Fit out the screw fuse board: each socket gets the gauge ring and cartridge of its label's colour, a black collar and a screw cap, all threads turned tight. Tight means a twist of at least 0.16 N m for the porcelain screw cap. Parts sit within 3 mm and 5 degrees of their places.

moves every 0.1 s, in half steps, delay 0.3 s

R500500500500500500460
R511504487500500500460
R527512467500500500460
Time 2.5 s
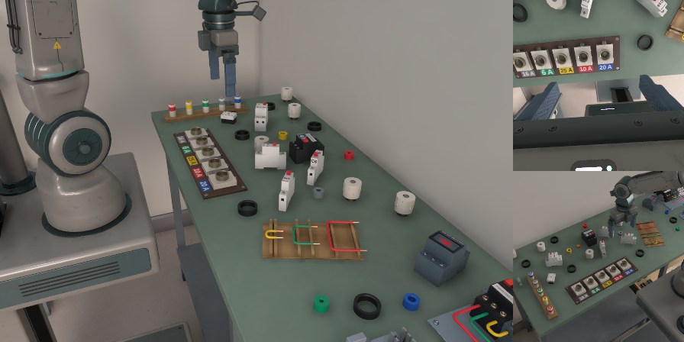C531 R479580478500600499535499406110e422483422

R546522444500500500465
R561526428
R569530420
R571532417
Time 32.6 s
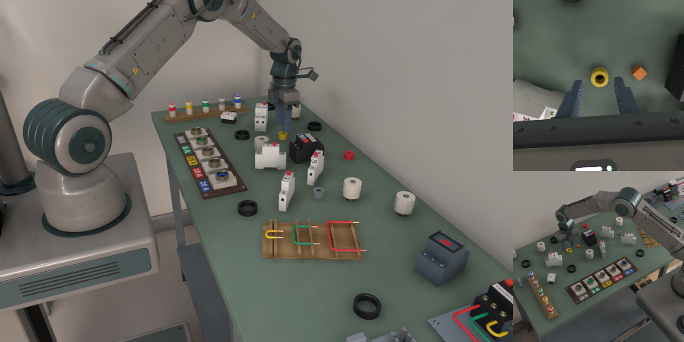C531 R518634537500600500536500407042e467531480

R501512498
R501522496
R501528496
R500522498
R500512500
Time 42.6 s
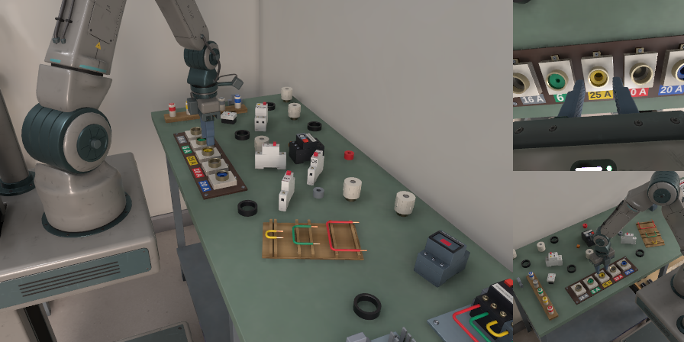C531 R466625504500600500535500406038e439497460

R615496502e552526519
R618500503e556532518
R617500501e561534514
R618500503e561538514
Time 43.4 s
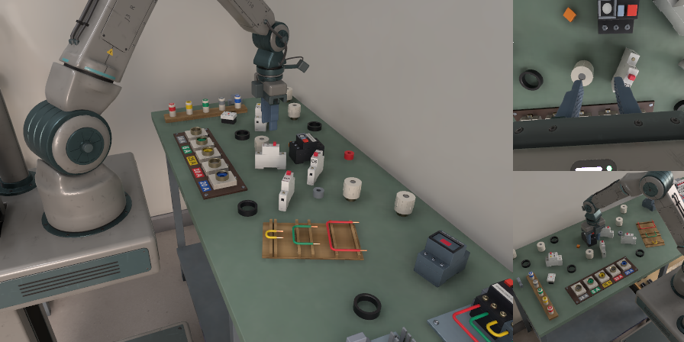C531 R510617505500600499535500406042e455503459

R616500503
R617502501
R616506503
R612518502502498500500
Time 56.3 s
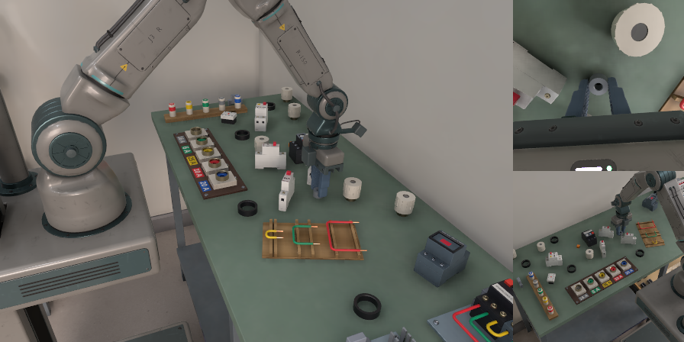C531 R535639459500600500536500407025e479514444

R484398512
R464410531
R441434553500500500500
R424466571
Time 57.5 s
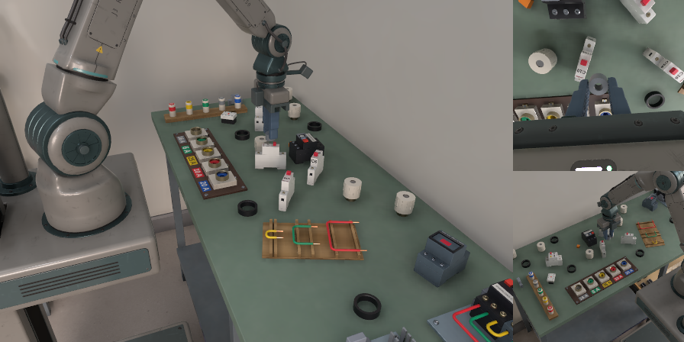C531 R504614488500600499536499407025e452497448

R416500577
R416500577
R414500578
R416500579
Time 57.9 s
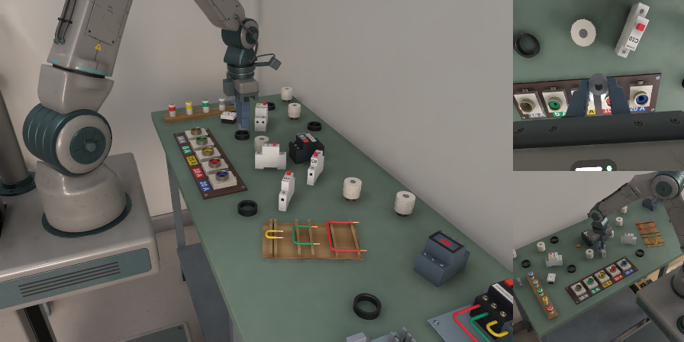C531 R487614504501600499536499407025e445496454

R416500577
R416502577
R419508575
R434536561
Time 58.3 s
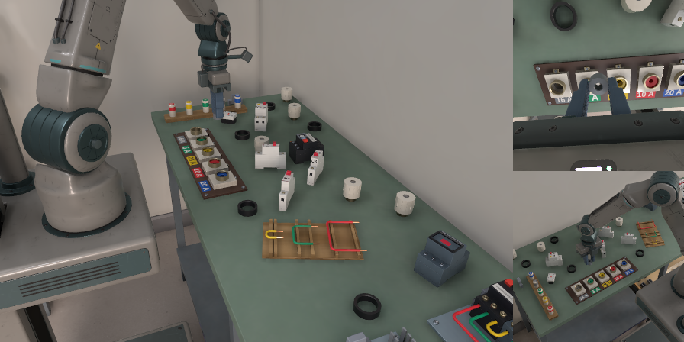C531 R470614520501600500536499407025e438497461

R453566544
R475574524
R492558508
R500532498
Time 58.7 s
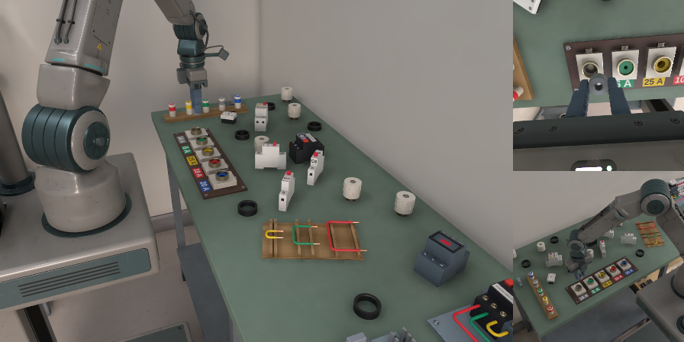C531 R454619534501600499536499407025e433501469

hold
hold
hold
hold
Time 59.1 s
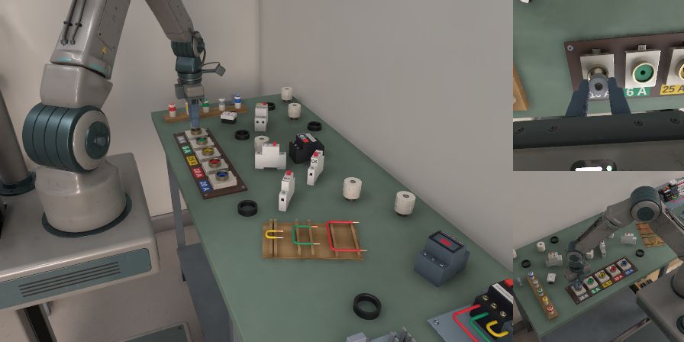C531 R452629536500600500536500407025e433507477

hold
R504504501
R506508501
R504506501
hold
R500500500
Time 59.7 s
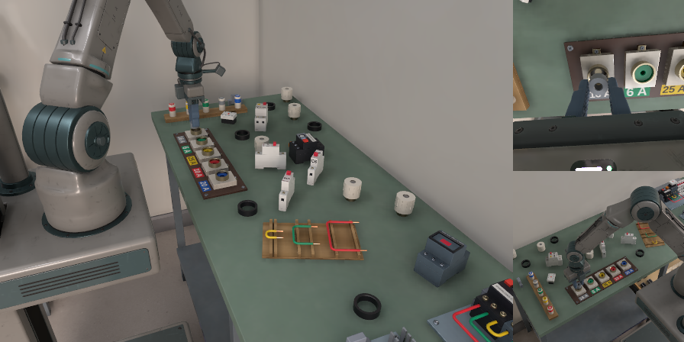C531 R452629536501600500536500407025e433508477

hold
hold
hold
R500502498
R500504498
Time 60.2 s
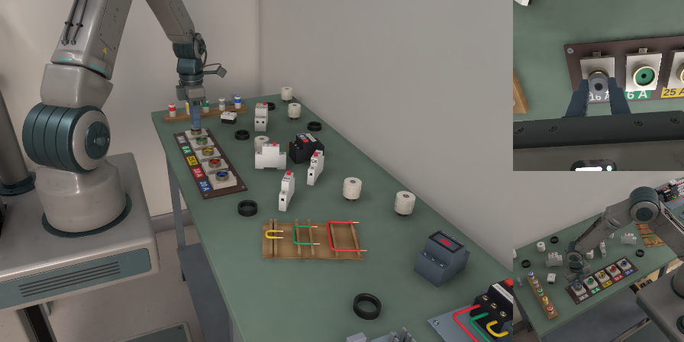C531 R453630536501600500536500407025e434508478

hold
R500502500
hold
hold
hold
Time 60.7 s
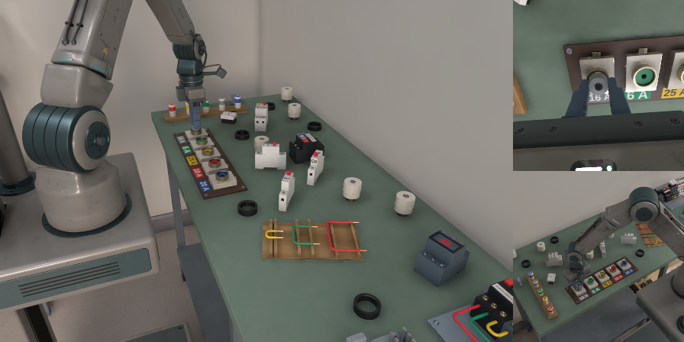C531 R453631536501600500536500407025e434508478

R500496500
R498494500
R498498500
R500504500
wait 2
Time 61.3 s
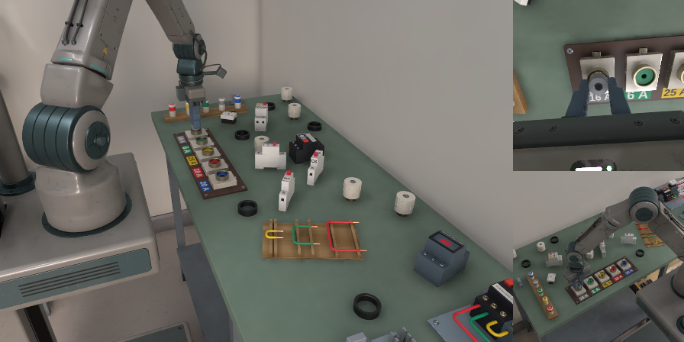C531 R453630536501600500536500407025e434508478

hold
hold
hold
R500502498
R500506498
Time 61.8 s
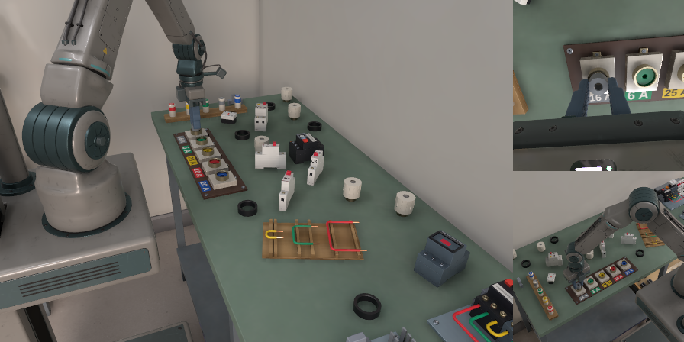C531 R453631536501600500536500407025e434509478

R500508500
R500506500
R500506500
R500506500
R500504500
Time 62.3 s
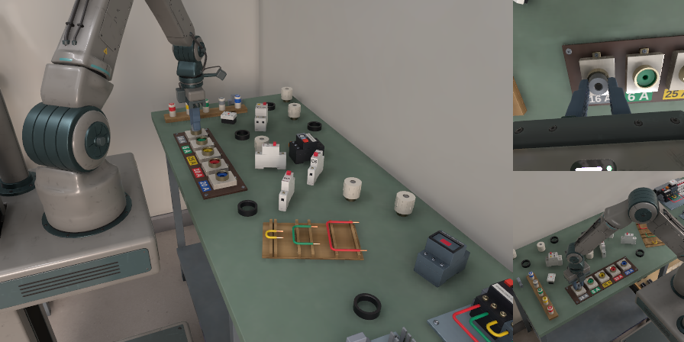C531 R453632536500600500536500407025e434509479

hold
hold
hold
hold
R500500500500500500513
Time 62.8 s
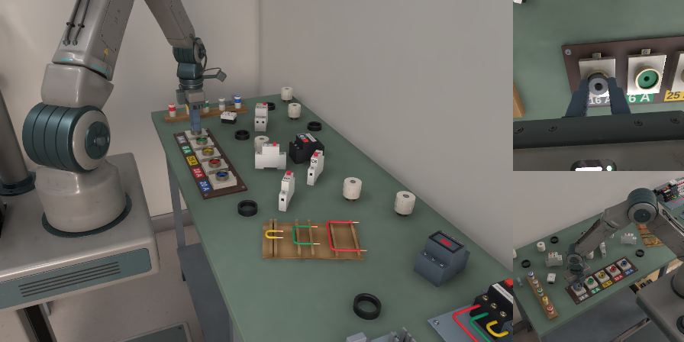C531 R453633536501600500536500407025e434510479

hold
hold
hold
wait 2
R500472500
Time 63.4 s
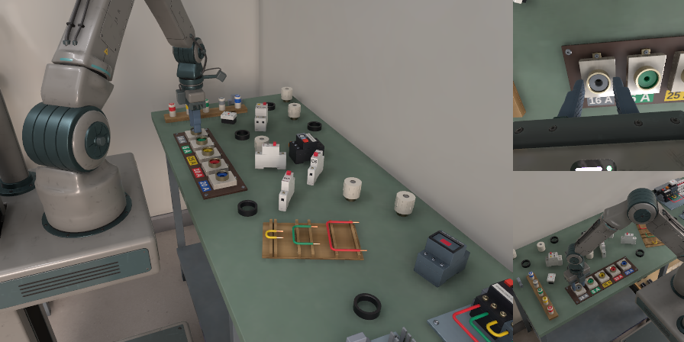C531 R453633536501600500536500407038e434510479

R499446506
R492424527
R485426551
R478446579500500502500
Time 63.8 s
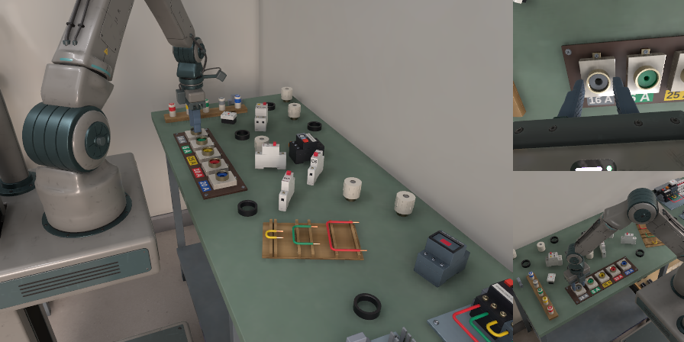C531 R453632536500600500536499407038e434509478

R473472595
R471492605
R469500606
R472510601
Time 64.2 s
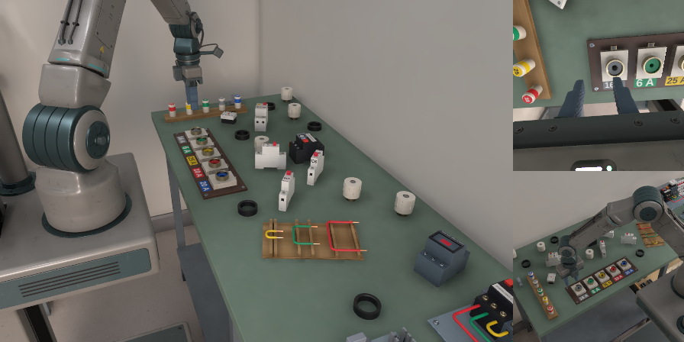C531 R450617546500600500536500407038e431507477

R475522592
R484536561
R493540530
R500526508
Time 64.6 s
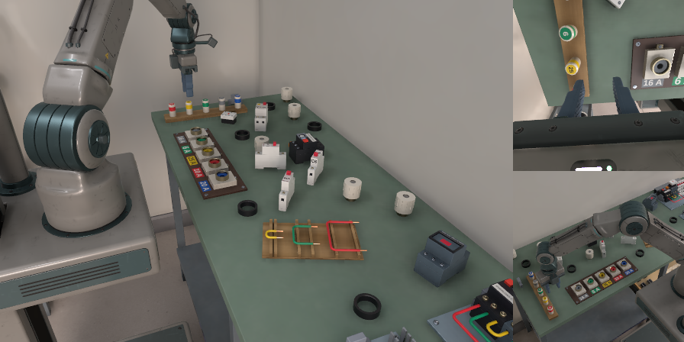C531 R444617567500600500536500407038e429520490

hold
hold
hold
hold
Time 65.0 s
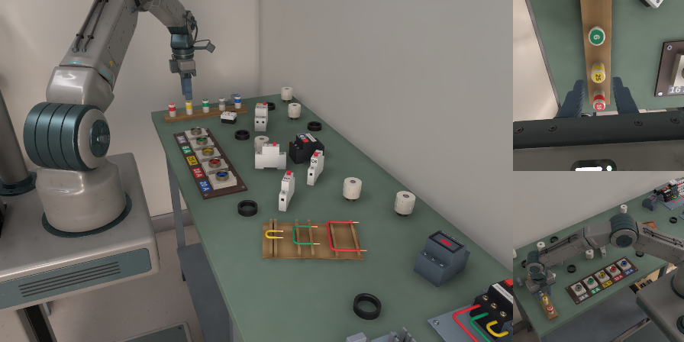C531 R442624576500600500536500407038e428529497

hold
R504520499
R508540500
R506548501
R502534501
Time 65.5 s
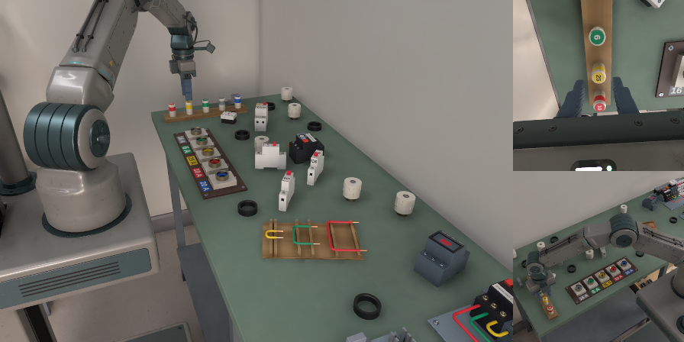C531 R442624576500600500536500407038e428529497

R500518498
hold
hold
R500498500500500500462
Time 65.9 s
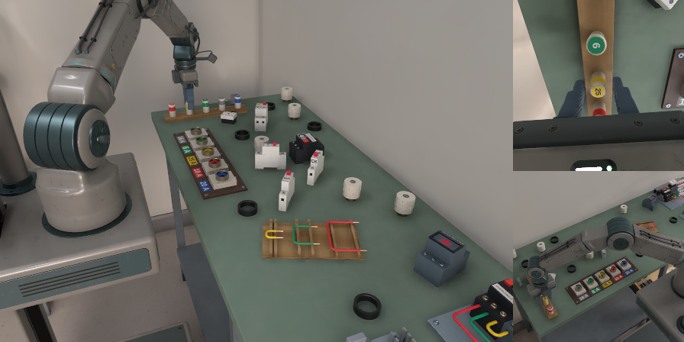C531 R443632576500600500536500407038e429533499

hold
R500500500
hold
hold
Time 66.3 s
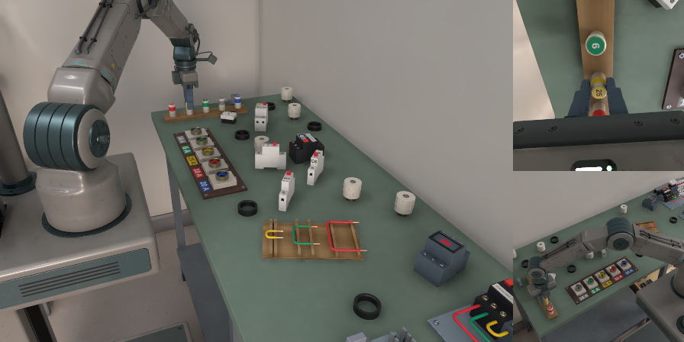C531 R443633576500600500536500407020e429533499

hold
R500472500
R501442498
R502412491
R507404478
R515414451
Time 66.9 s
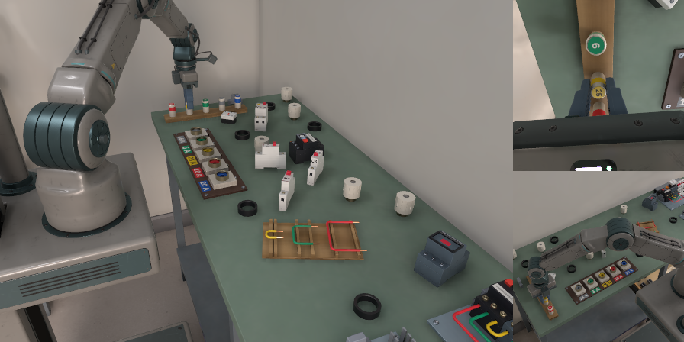C531 R443631576500600500536500407020e429533498

R523436423
R528464403
R531486396
R532498394
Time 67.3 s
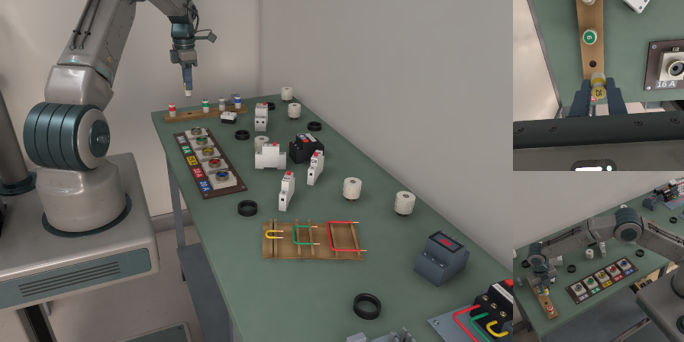C531 R445613572500600500536500407020e429521491

R534500391
R534500391
R534500391
R532500394
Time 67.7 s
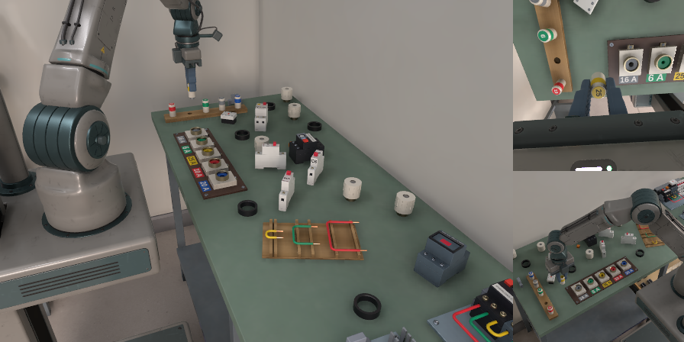C531 R451609551500600500536500407020e431506476

R532500394
R532502394500502498500
R531508396
R525536416
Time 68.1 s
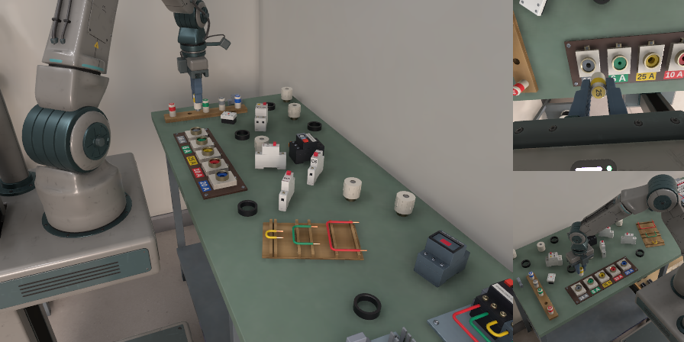C531 R457609529500600500536501407020e432497462

R519566442
R512572471
R504556489
R500530498500500500500
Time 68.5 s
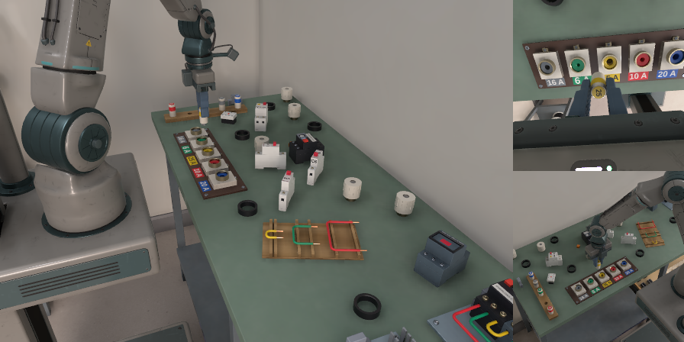C531 R463612508500600501535501406020e433492452

hold
hold
hold
hold
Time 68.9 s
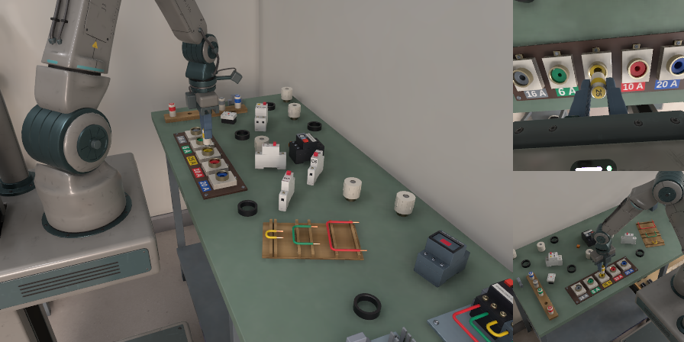C531 R465624504500600500535500406020e437495457

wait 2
R500504500
R500510502
R500516502
R500520502
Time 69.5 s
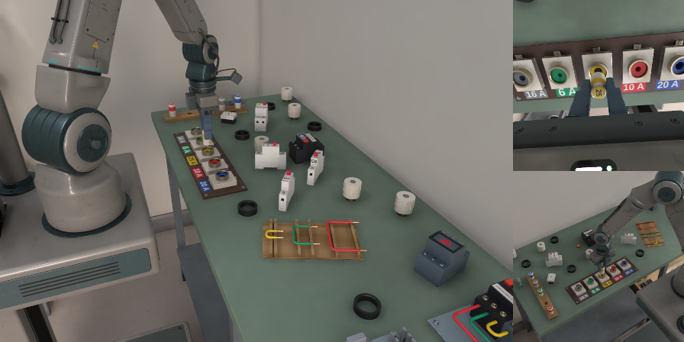C531 R465624504500600500535500406020e437495457

R500524500
R500524498
R500524498
R500524498
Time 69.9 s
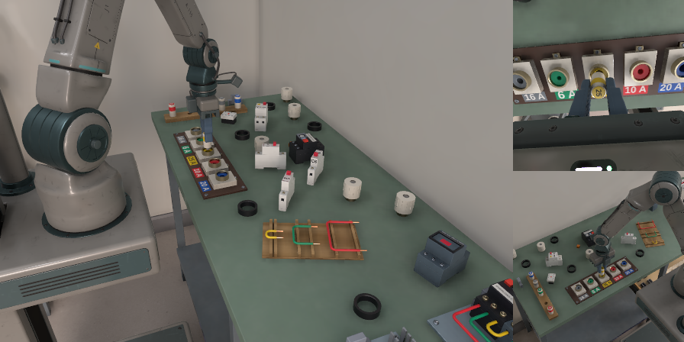C531 R465627505500600500535500406020e438497459

R500520500
hold
R500512498
R500506498
